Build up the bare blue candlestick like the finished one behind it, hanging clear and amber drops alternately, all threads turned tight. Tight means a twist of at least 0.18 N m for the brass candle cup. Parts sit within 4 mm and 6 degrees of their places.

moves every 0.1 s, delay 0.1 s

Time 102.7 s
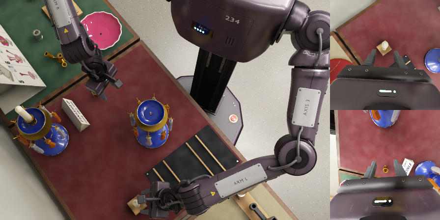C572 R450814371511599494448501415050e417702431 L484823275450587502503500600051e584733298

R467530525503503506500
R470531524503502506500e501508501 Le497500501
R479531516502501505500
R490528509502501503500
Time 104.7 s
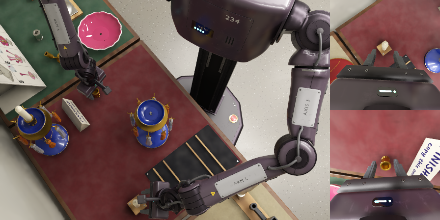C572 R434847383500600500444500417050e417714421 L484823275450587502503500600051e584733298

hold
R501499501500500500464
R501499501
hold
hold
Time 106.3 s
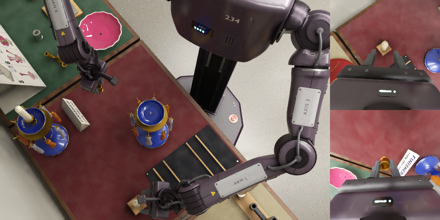C572 R442819376500600499464499407027e417705431 L484823275450587502503500600051e584733298

R527460479500482500500
R526463480500483500500
R521472484500487500500e496491473
R517480488500490500500e499493475
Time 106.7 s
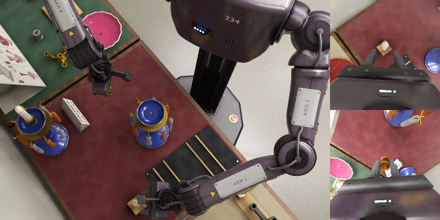C572 R453801367500600500491500400027e416703423 L484823275450587502503500600051e584733298

R518481487500490500500
R522478483500488500500
R528474477500485500500e502487454
R535473472500483500500e507475444
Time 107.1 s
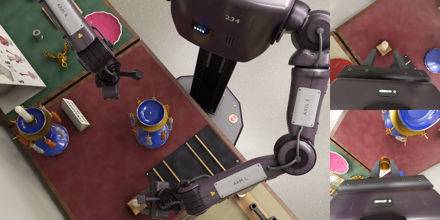C572 R460792360500600500508500400027e415700412 L484823275450587502503500600051e583733298

R538475469500482500500e515464438
R538479470500483500500e521467443
R534489473500488500500e520483453
R528499479500493499500e519495463
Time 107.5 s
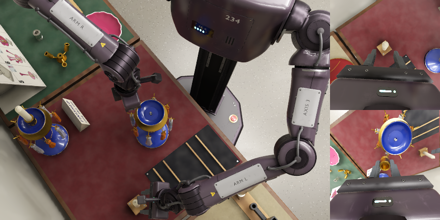C572 R476782347500600500534500406027e421686387 L484823274450587502503500600051e583733298

R516502489e512499479
R505501497e503503494
Re501501499
hold
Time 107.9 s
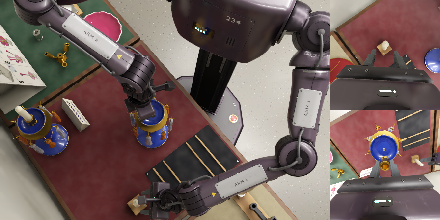C572 R483782340500600500539500408027e426685377 L484823274450586502503500600051e584733298

hold
hold
R501499501
hold
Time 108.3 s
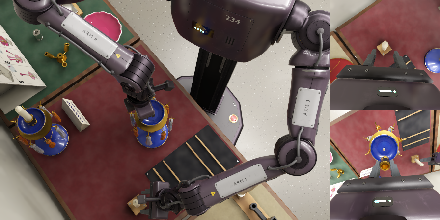C572 R483782341501600500539500408027e426685377 L484823275450587502503500600051e584733298

hold
hold
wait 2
R510501505
R518503509
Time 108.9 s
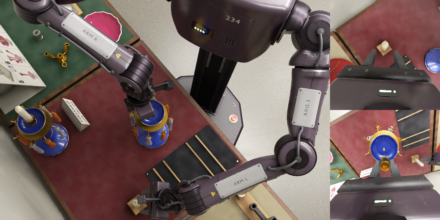C572 R483782341501600500539500408027e426685377 L484823275450587502503500600051e584733298

R517505508
R512506505
R507504503
hold
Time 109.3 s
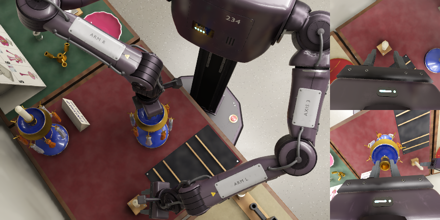C572 R489784343500600500539500408027e428686372 L484823274450587502503500600051e584733298

R500499501
hold
hold
hold
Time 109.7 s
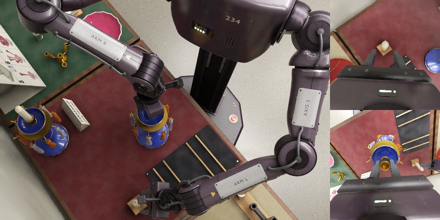C572 R490785344501600500539500408027e428687372 L484823274450587502503500600051e584733298

R501502501
R501506501
R501507501
R501506501
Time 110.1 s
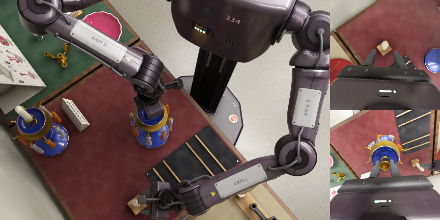C572 R490786343501600500539500408027e429688371 L484823274450587502503500600051e584733298

R501503501
R501501501
hold
hold
R501501501500522500500
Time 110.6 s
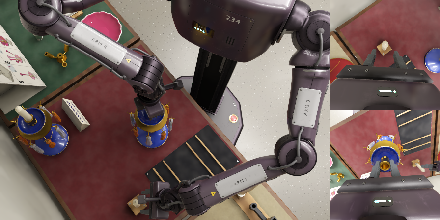C572 R490787344501600500539500408027e429689371 L484823274450587502503500600051e584733298

R501501501500544501500
R501501501500552500500
R501501501500553500500e501499499
R501501501500554500500e504495497
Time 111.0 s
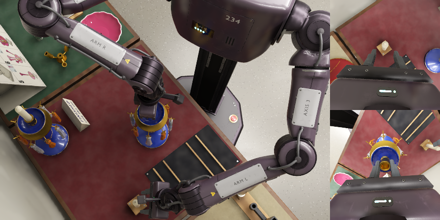C572 R490787344500600500479500402027e428691372 L484823275450587502503500600051e584733298

R501501501500554500500
R501501501500554500500
R501501501500554500500e502501498
R501501501500553500500e503495497
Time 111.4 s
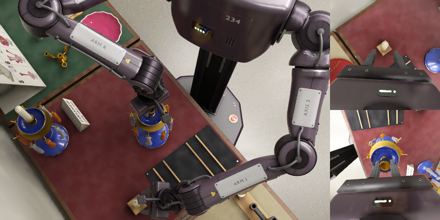C572 R490787344500600500414500448027e428691372 L484823274450587502503500600051e584733298

R501501501500553500500
R500501501500554500500
R500501501500554500500e501499499
R500501501500553500500e502493498
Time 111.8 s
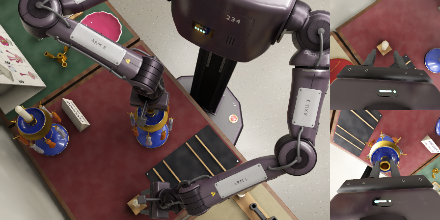C572 R490788344500600500403500526027e428692372 L484823274450587502503500600051e583733298

R500501501500553500500
R500501501500554500500
R501501501500553499500e499501501
R501501501500553499500e502494499
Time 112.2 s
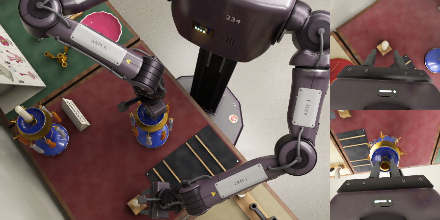C572 R490788344500600500451500587027e428692371 L484823274450587502503500600051e583733298

R501501501500554500500
R501501501500554500500
R501501501500553499500e499501501
R501501501500553500500e500494499
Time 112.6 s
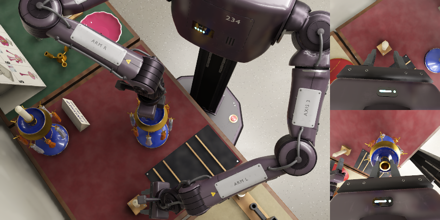C572 R490788344500600500529500596027e428692371 L484823274450587502503500600051e584733298

R501501501500553500500
R501501501500553500500e497506502
R501501501500554500500
R501501501500554500500
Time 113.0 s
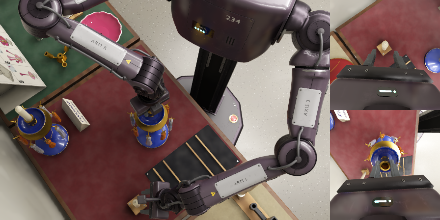C572 R490788344500600500589500545027e428691371 L484823275450587502503500600051e583733298

R501501501500549500513e497506502
R501501501500531500500
hold
hold
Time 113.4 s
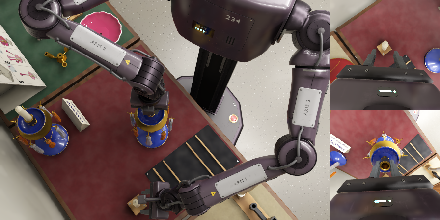C572 R490788344500600500599500489027e428694372 L484823275450587502503500600051e583733298

hold
hold
hold
hold
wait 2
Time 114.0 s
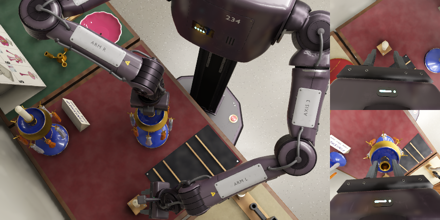C572 R490788344500600500599500490040e428694372 L484823274450587502503500600051e583733298

R500500502
hold
hold
hold
R501499501500477500500
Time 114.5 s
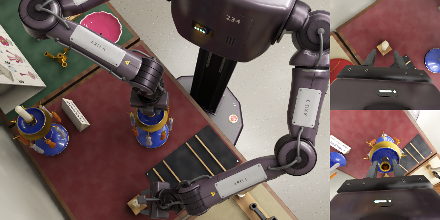C572 R490788344500600500599500490040e427694372 L484823274450587502503500600051e583733298

R501499501500454500500
R501500501500446500500e502492498
R501500501500446500500
R500499500500446500500
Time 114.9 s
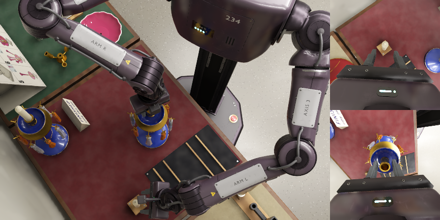C572 R490788344500600500585500552040e428692371 L484823275450587502503500600051e584733298

R500499500500446500500e501491499
R500499500500445500500
R501499501500445500500
R501499501499446500500e502491499
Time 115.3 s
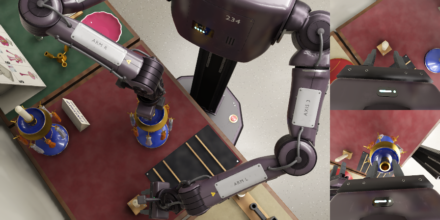C572 R489788344500600501519499598040e429689371 L484823274450587502503500600051e584733298

R501500501499446500500
R501500501500445500500
R501500501500445500500e505490497
R501499501500446500500
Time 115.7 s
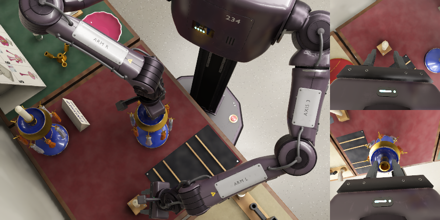C572 R490788344500600500440500580040e430685370 L484823274450587502503500600051e583733298

R501499501500446500500
R501499501500445500500e504491498
R501499501500445500500
R501499501500446500500e504489498
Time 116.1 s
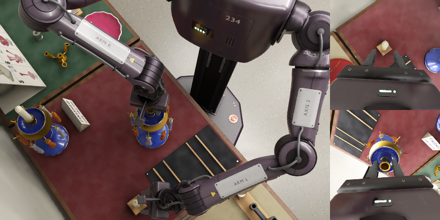C572 R490788343500600500401500510040e432681369 L484823274450587502503500600051e584733298

R501500501500446500500
R500500501499445500500
R501500501500446500500e505488498
R501499501500446500500e502496499
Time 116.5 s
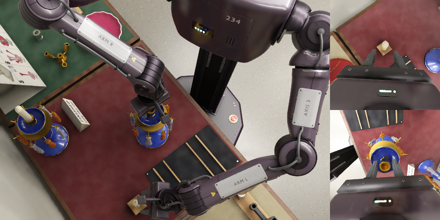C572 R490788344500600500425500433040e434676368 L484823274450587502503500600051e584733298

R501499501500446500500
R500499501500445500500
R500499501500445500500e500501500
R501500501500446500500e496506501
